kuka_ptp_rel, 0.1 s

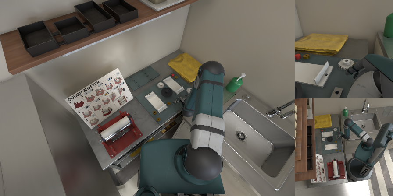R joints 15 74 113 -61 56, 566 -100 71, 56 37 -74, 55 -84 0, 69, tips 15 -10 123, 16 104 124, 6 44 74. Torso joints 884. Base. Camera 9 174 971, 53 1 -85, 1 -100 0

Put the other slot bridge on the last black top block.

PTP_REL {A1 -0.13, A2 0.92, A3 -1.02, A4 0.11, A5 -0.08}
